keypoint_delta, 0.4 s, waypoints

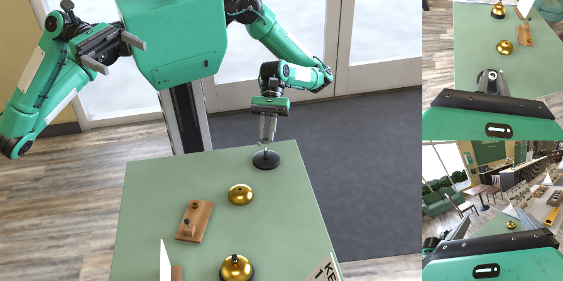R -257 424 856, 78 17 -60, -61 3 -79, 110. L 69 794 966, -22 62 -75, -96 0 28, 19. Camera 878, -8 63 77, 99 12 0

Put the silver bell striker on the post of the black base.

R500501500 L496504492509500497493500502
